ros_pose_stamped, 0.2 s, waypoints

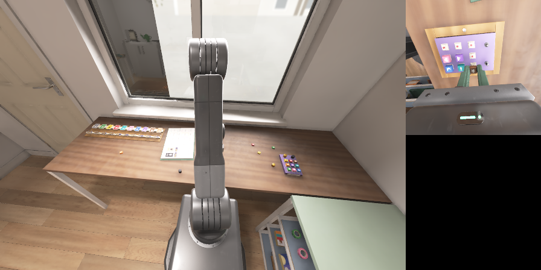R 416 -16 54, 0 0 -100, 100 0 0, 17. Base. Camera -87 8 739, 71 7 -70, 10 -100 0
pose: {position: {x: 0.4165, y: -0.0157, z: 0.0543}, orientation: {x: -0.707, y: -0.708, z: 0.000, w: 0.001}}
gripper: {position: 0.0172}
base: {forward: 0.0000, left: 0.0000, turn_left: 0.000}

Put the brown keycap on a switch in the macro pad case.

pose: {position: {x: 0.4173, y: -0.0167, z: 0.0539}, orientation: {x: -0.706, y: -0.708, z: 0.001, w: 0.001}}
gripper: {position: 0.0000}
base: {forward: 0.0000, left: -0.0001, turn_left: 0.000}
